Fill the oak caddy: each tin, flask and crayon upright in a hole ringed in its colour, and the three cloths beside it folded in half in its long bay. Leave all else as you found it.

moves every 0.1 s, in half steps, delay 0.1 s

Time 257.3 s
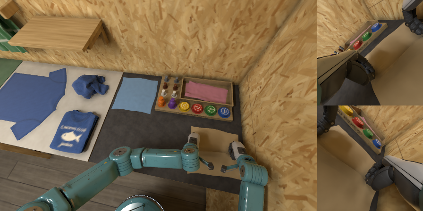C561 R582692288506600500524499597004t516540622i521557623m504561624e556657196 L536692298506600500476502403000t516458620i521446622m505441623e455659274

Rt500490502i500505501 Lt499512503i501490502m500494502
R500500500500500500500t500491502 L500500500t499511503i501490502m499493502
Rt500490502 Li500492502m499492503
Lt500506502
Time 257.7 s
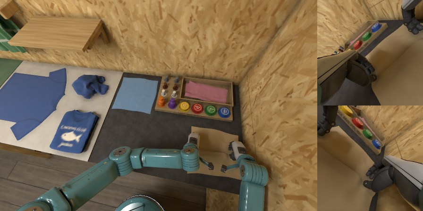C561 R581692288506600500524498597019t515531624i521565625m504564625e556657196 L536692298506600500476502403015t515467623i521437625m504437624e455659274

Rt500493501i500499500 Lt500505501m500495502
Lt500505501
hold
Rt499494501i500501500m500502500 Lt500505501i500499500
R501500498t500488500i500507500m500507500 L500500500t500511501i500494500m500490501
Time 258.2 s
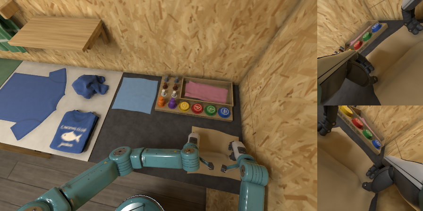C561 R581692288506600500524498597022t515527625i521564625m504565625e556657196 L536692298506600500476502403020t515471624i521436626m504435625e455658274

R499496497t500481500i500513500m500512500 L500494500t500518500i500488500m500483500
R499490494503500499500t500475498i500516500m500515500 L499488497503500499500t500524499i500484500m500477499
R499484494506500499500t500484499i500512500m500512500 L499484494506500499500t500515499i500487500
R497486489506500499500t500498500i500507500 L497488489506500499500t500504500m500496500
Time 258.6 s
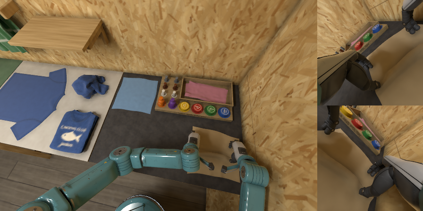C561 R581690287506600501524497597057t515507624i521579625m504578625e556658195 L536690298506600502476503403057t515490625i521422626m504415625e455658274

R496492481504500500500t500505501m500503500 L496492481506500499500t500498500m500504500
R494498475504500500500t500506500 L494498475t500497500
R494502475503500499500 L494502472503500499500t500498500
R495506478t500502500 L496506476
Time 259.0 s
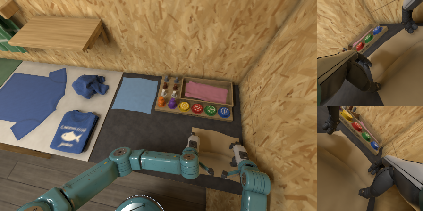C561 R580689282507600505524493597058t515510624i521583625m504583625e558661189 L534689293507600505476507403059t515490624i521417626m504416625e454660273

R495508482 L496508483
R497508489 L497510489
R499510494 L499510494
hold
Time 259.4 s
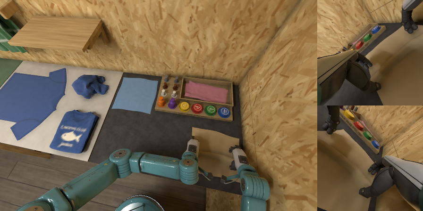C561 R580690280507600505524493597058t515510624i521583625m504583625e558663186 L534691290507600505477507403058t515490624i521417626m504416625e454661272

R500502500
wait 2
R500504500 L500504500
R500508500 L500508500
R500508500 L500510500
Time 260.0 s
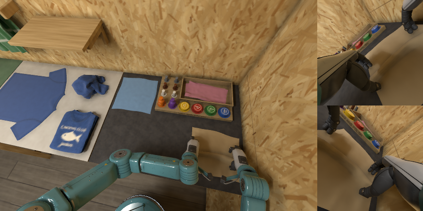C561 R580691280507600505524494597058t515510624i521583625m504583625e558664186 L534691290507600505477507403058t515490624i521417626m504416625e453662272

R500508500
R499508497 L498510499
R499508494 L498510496
R497508489 L497510493
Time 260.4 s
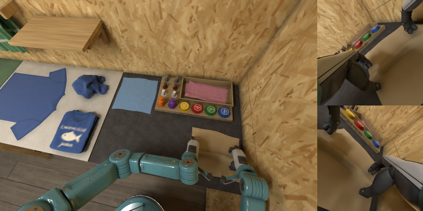C561 R579691280507600505524493597057t515511624i521583625m504583625e558664186 L534691290507600505476507403057t515489624i521417626m504416625e453662272

R498508485 L498510492
R497508482t501497500 L496508491t501503500
R497508479t501494500 L497508489
R497508479t501492500 L496508488t501507500
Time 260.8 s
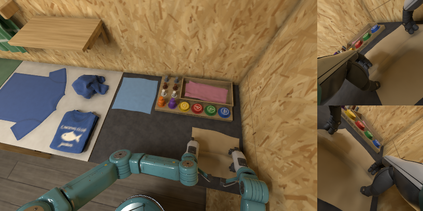C561 R579692277507600505524493597052t515516624i521583625m504583625e558665183 L534692289507600505477506403053t515485624i521417626m504416625e453663272

R497508479t501491500 L497508486t500509501
R497508479t501490500 L497508486t500510501
R497508479t501490500 L497508486t500512501
R496508481t501490500 L499508487t500513500
